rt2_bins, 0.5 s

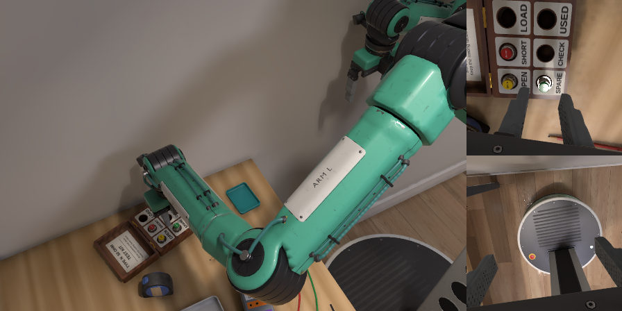R 345 47 263, 0 0 -100, 0 -100 0, 110. L 388 595 82, 1 0 -100, 0 -100 0, 34. Camera -214 807 1085, 53 -34 -78, -55 -84 -1

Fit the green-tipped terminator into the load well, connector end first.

0 128 128 128 128 128 128 0 127 128 127 128 128 128 177
